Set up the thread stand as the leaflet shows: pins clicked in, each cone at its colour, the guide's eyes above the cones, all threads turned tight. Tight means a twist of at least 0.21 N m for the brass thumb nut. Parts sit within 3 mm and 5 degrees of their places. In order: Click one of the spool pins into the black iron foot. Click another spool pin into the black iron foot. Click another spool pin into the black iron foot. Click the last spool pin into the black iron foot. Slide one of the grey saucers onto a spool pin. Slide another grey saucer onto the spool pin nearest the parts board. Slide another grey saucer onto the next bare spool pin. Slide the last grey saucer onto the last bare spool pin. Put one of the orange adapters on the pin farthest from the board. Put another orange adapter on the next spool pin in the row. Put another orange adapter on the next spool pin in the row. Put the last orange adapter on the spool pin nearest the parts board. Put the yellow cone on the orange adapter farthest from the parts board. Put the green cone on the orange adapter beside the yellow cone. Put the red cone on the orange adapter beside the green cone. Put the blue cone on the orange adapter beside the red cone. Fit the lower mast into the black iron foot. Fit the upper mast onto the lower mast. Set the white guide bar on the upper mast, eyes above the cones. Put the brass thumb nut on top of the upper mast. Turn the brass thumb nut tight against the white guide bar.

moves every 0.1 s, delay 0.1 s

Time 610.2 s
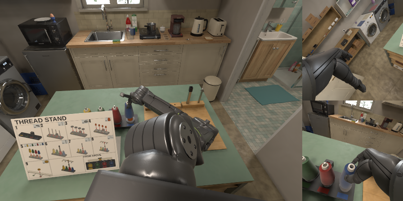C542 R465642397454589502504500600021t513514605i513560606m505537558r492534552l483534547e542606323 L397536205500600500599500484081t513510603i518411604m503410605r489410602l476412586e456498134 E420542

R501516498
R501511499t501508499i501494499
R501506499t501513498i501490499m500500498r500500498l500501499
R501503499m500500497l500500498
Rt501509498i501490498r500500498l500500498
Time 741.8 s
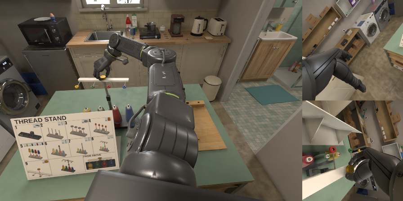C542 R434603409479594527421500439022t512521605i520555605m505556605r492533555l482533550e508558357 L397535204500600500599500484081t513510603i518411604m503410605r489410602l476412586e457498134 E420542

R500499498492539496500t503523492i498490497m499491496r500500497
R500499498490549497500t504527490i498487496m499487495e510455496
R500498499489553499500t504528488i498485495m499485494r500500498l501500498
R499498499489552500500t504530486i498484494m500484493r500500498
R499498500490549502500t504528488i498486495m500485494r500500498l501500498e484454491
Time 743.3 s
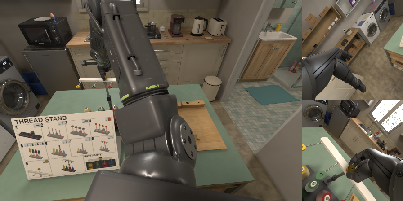C542 R435603409494600498471500596018t512524604i520554605m504556604r492535547l482535543e478512340 L397536205500600500599500484081t513510603i518411604m503410605r489410602l476412586e457498134 E420542

hold
hold
Rt502522492i499489497m500488496r500501500
R501499499t502521493i499490497m500489496
Rt502519493i499491497m500490496
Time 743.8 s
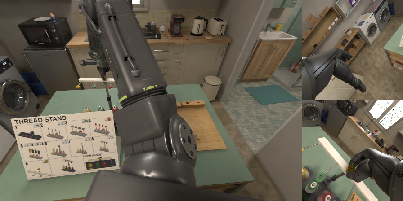C542 R435603409494600498473500596018t513524604i520553605m505556605r491536547l482535543e476512338 L397536205500600500599500484081t513510603i518411604m503410605r489410602l476412586e457498134 E420542

Rt502518494i499492497m500491497
R501500500t501516495
Rt501515496i499493498m500492498
Ri498494498
hold
Rt501515496m500493498
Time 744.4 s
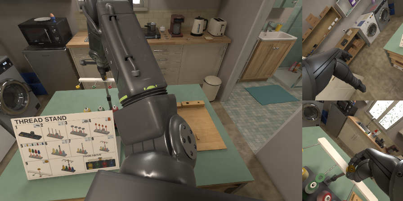C542 R435603409494600498473500596018t512523604i520553605m505556605r491536547l482535543e476512339 L397536205500600500599500484081t513510603i518411604m503410605r489410602l476412586e457498134 E420542

hold
Rt501508498i500497499m500496499
Rt501500500i501500500m500499500
Rt500499500i500501500m500501500
Rt500499500i500502500m500502500
Rt500498500i499502500m500502500
Rt500497500i500503500m500503500
Rt500494500i500507500m500506500r500499503l500500502
Ri500507500m500504500l500499503
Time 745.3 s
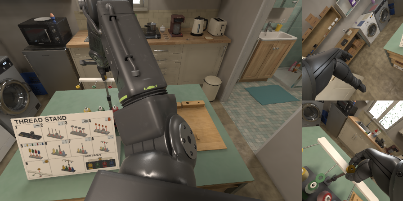C542 R435603409494600498473500596025t512520604i520556605m505559605r491536547l482535543e476512339 L397536205500600500599500484081t513510603i518411604m503410605r489410602l476412586e457498134 E420542

Rm501503500r500498506l501498505
R501498498r500500503
Ri500501500r500500503l500500502
Rr500500502l500500501
Rl500500501
Rl500500501
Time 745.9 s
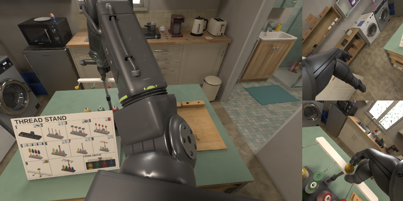C542 R435603409494600498473500596036t512515604i520563605m506564605r492535554l482533548e476512339 L397536205500600500599500484081t513510603i518411604m503410605r489410602l476412586e457498134 E420542

R501497499r500500501l500500501
R501496499
R501493499
R502489498r500499501l501500501
R502482498e513493500
R501475498e519490500
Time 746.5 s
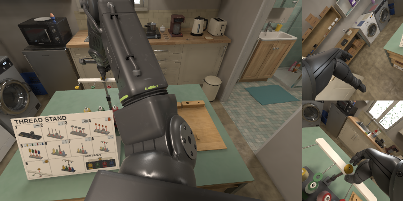C542 R435602409494600498473500596036t512515604i520563605m506564605r492534555l482533550e477511338 L397536205500600500599500484081t513510603i518411604m503410605r489410602l476412586e457498134 E420542

R501470499e524490501
R501466499e526490501
R501468499e523492501
R501474498e518494501
R501483499
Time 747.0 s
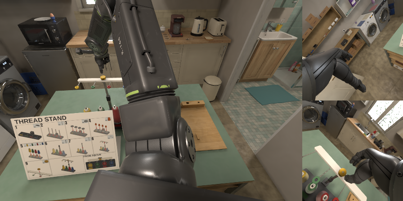C542 R435590409494600498473500596036t512515604i520563605m506564605r492534556l482533550e486507339 L397535205500600500599500484081t513510603i518411604m503410605r489410602l476412586e457498134 E420542

hold
R500496499
hold
hold
hold
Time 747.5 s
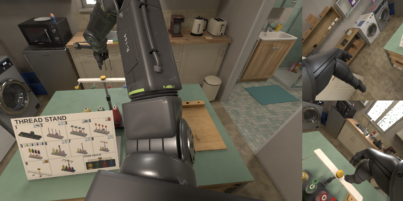C542 R435586409494600498473500596036t512515604i520563605m506564605r492534556l482533550e489506339 L397536205500600500599500484081t513510603i518411604m503410605r489410602l476412586e457498134 E420542

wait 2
R501499498
R499501496499497499500
R496503494499492497500
R492506490498484494500
R488508488497477491500
R485507485497469490500
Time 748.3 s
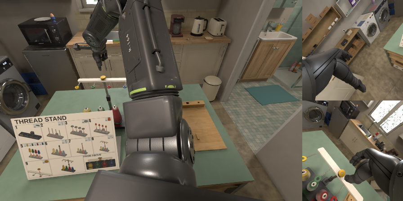C542 R433587408497600497466502594036t512515604i520563605m506564605r492534556l482533550e491508341 L397536205500600500599500484081t513510603i518411604m503410605r489410602l476412586e457498134 E420542

R483504485498463490500
R483500485500457491500e523537524
R486496488502453492500e524544524
R491491492504451494500e524549523
R497488497506450497500e522553521
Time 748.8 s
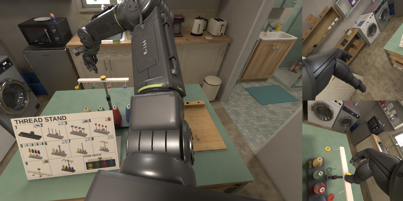C542 R427589402514599499423512563036t512515604i520563605m506564605r492534556l482533550e499520350 L397536205500600500599500484081t513510603i518411604m503410605r489410602l476412586e457498134 E420542

R503487502507451500500e520554517
R509489506509453503500e518554513
R514492509510456505500e514552509
R518496510510460507500e511550506
R520499510510465507500
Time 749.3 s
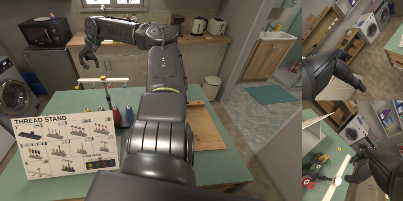C542 R427584404508598519400509499036t512515604i520563605m506564605r492534556l482533550e508543357 L397536204500600500599500484081t513510603i518411604m503410605r489410602l476412586e457498134 E420542

R520502508509471508500
R517504506508477507500e505530499
R514505504506483505500e503518499
R509504502504489503500e502508499
R505501499
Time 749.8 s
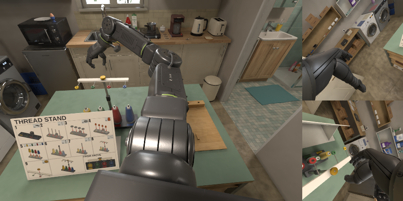C542 R433585409487595530409501459036t512515604i520563605m506564605r492534556l482533550e510559357 L397535204500600500599500484081t513510603i518411604m503410605r489410602l476412586e457498133 E420542

hold
hold
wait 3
R502498498
hold
hold
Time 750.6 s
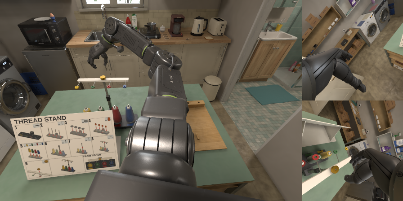C542 R434585409485594531411500455036t512515604i520563605m506564605r492534556l482533550e510560357 L397535204500600500599500484081t513510603i518411604m503410605r489410602l476412586e457498134 E420542

hold
R502504498t500501500
R502510498t501506500i500498500m500497500r500500499l500500499
R501520497t500501500i500501500m499500500r500501500l500499500
R501528498i500499500m500499500l500499500e504510498
R501531498m500501500l500500501e504510498
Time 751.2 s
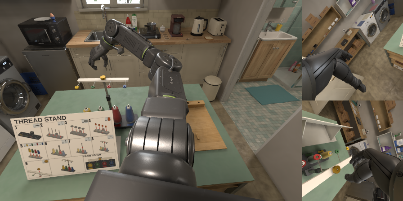C542 R434588409485594530411500455031t513518604i520563605m505562605r492534555l482533550e511563357 L397535204500600500599500484081t513510603i518411604m503410605r489410602l476412586e457498134 E420542

R502530498e504509498
R502525498r500499500
R501520498
R501514498
R501508498
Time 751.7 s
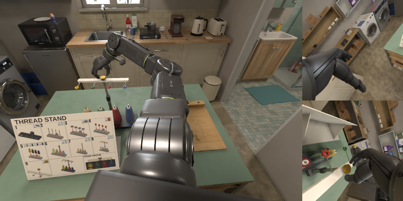C542 R434601409485594530411500455034t512516604i520562605m505563605r492534556l482533551e512567356 L397536204500600500599500484081t513510603i518411604m503410605r489410602l476412586e457498133 E420542

hold
hold
hold
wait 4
Rt500505500i500496500m500495500
R501499498
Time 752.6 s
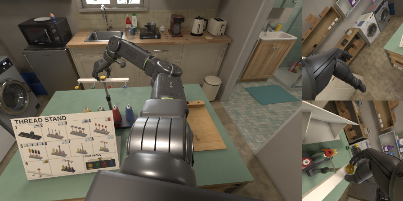C542 R434603409485594531411500455033t512516604i520562605m505563605r492533556l482533551e512568356 L397536204500600500599500484081t513510603i518411604m503410605r489410602l476412586e457498134 E420542

Rt500505500i500496500m500495500
Rt500504500i500496500m500495500
Rt500502500i500498500m500498500l500500499
R501499498499502500500t501512497i499495499m500495498r500501499
R501499498497509499500t503525491i499489497m499489495r500500497l500500498
R500499499494517498500t504533485i498485495m499485493l501500498
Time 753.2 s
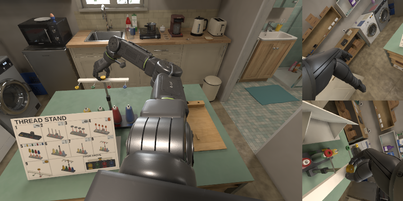C542 R434604409485594530411500455022t513522605i520557605m505557605r492534555l482533550e512568356 L397536204500600500599500484081t513510603i518411604m503410605r489410602l476412586e457498134 E420542

R500498500491529498500t503530486
R500498500488539498500t503530487i498484495m500483493r500500498l501501498
R500498500485545499500t503528488m500484493r500500498
R500498500484548501500t503526489i498486495m500485494r500500498l500500498
R501498501484548503500t503523491i498489496m499488495r500500498l500500498
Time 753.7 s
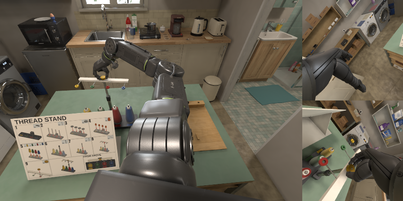C542 R434604409499598520400500496018t512524604i520555605m505556605r492534552l483534547e514569355 L397536204500600500599500484081t513510603i518411604m503410605r489410602l476412586e457498134 E420542

R501499501484549506500t502519494i498492497m499490497r500500498
R502499501485549508500t502516495i499493498m500492498r500500498l500500498e506504498
R503499500487549510500t502514496i499494498r500501498
R504499499488549512500t502514496l500501498
R504499499490549513500
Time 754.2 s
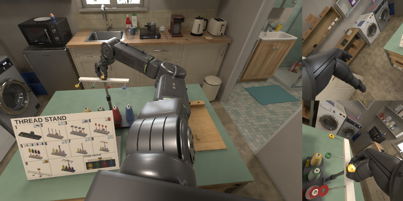C542 R434603409497600497422500562019t512524604i520555605m505556605r492534549l482533544e516570355 L397536204500600500599500484081t513510603i518411604m503410605r489410602l476412586e457498134 E420542

R504500498492549515500t502516495i499493498m499491497r500501499
R503500498494549515500t503519494i499492498m499490497l500501499e502510497
R503500497496546515500t503520493m499489496
R503500497498540514500t503521493i498491497r499501499e503497500
R502499497499526510500
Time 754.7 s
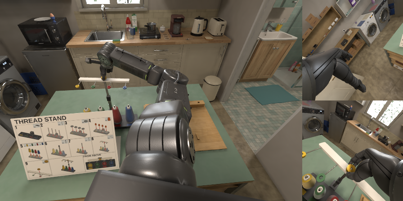C542 R435603409474596496481499598019t512524604i520555605m505556605r492535547l482535543e518575353 L397535205500600500599500484081t513510603i518411604m503410605r489410602l476412586e457498134 E420542

Rt503520493
hold
hold
R501499498500501500500
hold
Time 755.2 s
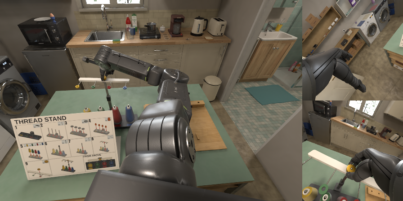C542 R435603409465594502504500600019t512524604i519554605m505556605r491536547l482535542e518574353 L397536205500600500599500484081t513510603i518411604m503410605r489410602l476412586e457498134 E420542

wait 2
Rt501510498i500496499m500495499
Rt500501500i500500501m500499500
R501499499500499500500t500499500i500501500m500501500
R501499499500498500500t500499500i500502500m500502500
R501499499500491497500t500499500m500502500
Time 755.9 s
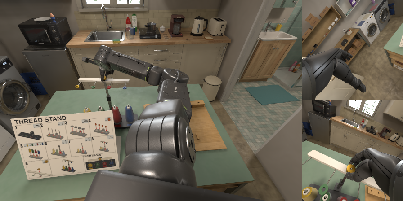C542 R435603409466594502504499600022t512522605i520556605m504557605r491536547l482535542e518574354 L397536205500600500599500484081t513510603i518411604m503410605r489410602l476412586e457498134 E420542

R500499500500482494500t500498500i500503500m500503500
R500499500501469490500t500494500i500505500m500505500r500500502l500499503
R499498500503459487500t500495500m500504500r500499503
R498497500505453486500i500503500m501502500r500498506l501498505
R498497499508451485500r500500504l500499502
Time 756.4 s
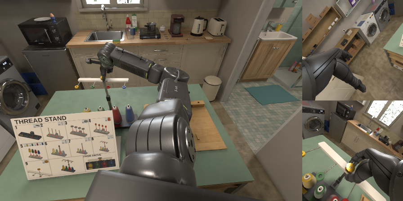C542 R435604409479597493467500595032t512517605i520561605m505563605r491535549l481534545e518573354 L397536205500600500599500484081t513510603i518411604m503410605r489410602l476412586e457498134 E420542

R498498499510451486500i500501500r500500503l501498503e495484504
R499498498512451488500r500500502l501499502
R500498498513451490500
R500498497514451492500r500500502l500500501
R501498497515451494500
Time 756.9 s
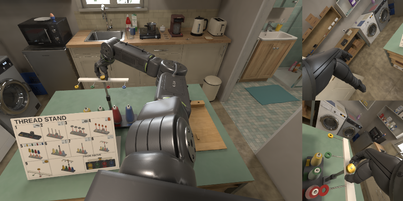C542 R434603409500600501413500550034t512516605i520562605m506563605r491534554l482532549e516567355 L397535204500600500599500484081t513510603i518411604m503410605r489410602l476412586e457498134 E420542

R501499496516451496500r500500501
R502499496517452498500l500501501e497495501
R502499496517453501500
R503499497515457502500
R503499498513462503500
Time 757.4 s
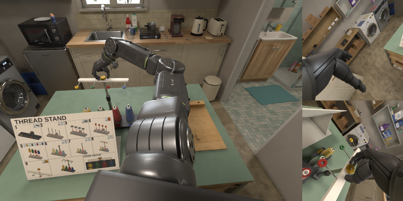C542 R434603409495597524402500482034t512516605i520563605m506563605r491534555l482533550e514566356 L397535204500600500599500484081t513510603i518411604m503410605r489410602l476412586e457498134 E420542

R503499498508475503500
R502499498504487502500
hold
hold
hold
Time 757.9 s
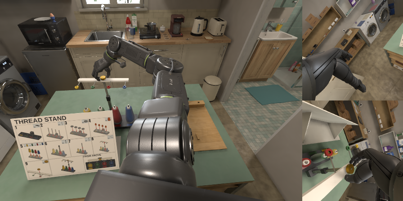C542 R434603409484594530411499455034t512516605i520563605m506563605r491534555l482533550e513565356 L397536204500600500599500484081t513510603i518411604m503410605r489410602l476412586e457498133 E420542

hold
hold
Rt500502500i500498500m500499500
Rt500505500i500495500m500496500
R501499498t500505500i500495500m500496500
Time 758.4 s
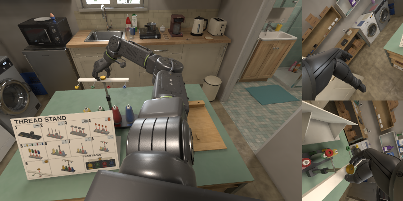C542 R434603409484594530411500455032t512517605i520562605m505562605r491534555l482533550e513565356 L397535204500600500599500484081t513510603i518411604m503410605r489410602l476412586e457498134 E420542

Rt500505500i500495500m500495500
R501499498500501500500t500505500i500495500m500496500
R501499498499502500500t500502500i500499500m500498500
R501499499496510498500t501513496i499494498m500495498r500500499l501500499
R500499500490519496500t503525491i498488496m499490496r500500497l501500498
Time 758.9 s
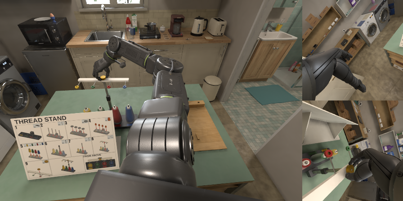C542 R434603409485594530410499456023t512521605i520557606m506557605r491534555l482533550e513565356 L397536204500600500599500484081t513510603i518411604m503410605r489410602l476412586e457498134 E420542

R500498501482533495500t504530487i498485495m499487494
R500498502476544496500l501500498
R501498502472551499500t504522492i498487496m500489496r500500498l501500498
R502498502471553503500t505520493m500490497r500500498
R503498502474550507500t505522492i498486496r500500498l500500498
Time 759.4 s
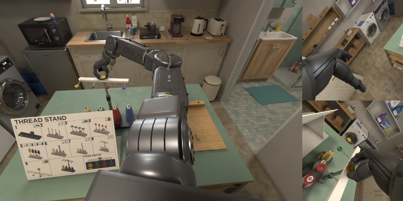C542 R434604409500600503400499509019t511524604i520556605m505556604r492534552l483533547e512561357 L397536204500600500599500484081t513510603i518411604m503410605r489410602l476412586e457498134 E420542

R503499501478543508500r500500498l500500498e511514496
R503499500486529507500t504522492r500500498
R502499499493515504500t504517495i498489497m500493498r500501498l500500498
Rt504511497i498492498m500496499r500501498
Rt504510497l500501499
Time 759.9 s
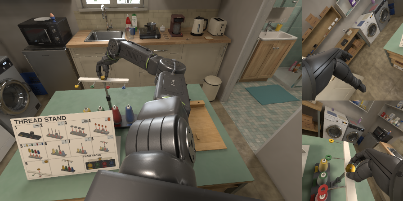C542 R434603409488597481416500554019t511524604i520556606m505556604r492534549l482533544e515566356 L397535204500600500599500484081t513510603i518411604m503410605r489410602l476412586e457498133 E420542

Rt503510498i499493498m500497500r500501499
Ri499492498
Rt503513497i499491497m500496499l500501499
hold
Rt502512497
Rt502511497i499492498m500497499
R501499498500504500500
R502499498499510501500
R502499498499515501500
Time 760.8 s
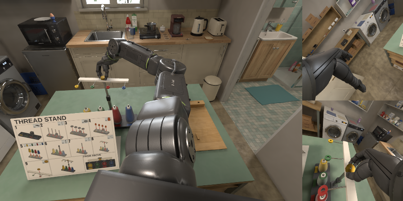C542 R434603409488597481417500555020t512523604i521556606m505556605r492536547l482535543e515566356 L397535204500600500599500484081t513510603i518411604m503410605r489410602l476412586e457498134 E420542

R502499498499518501500
R502499498499516501500
Rt503512497i498491497m500496499
Rt503511497
R501499498
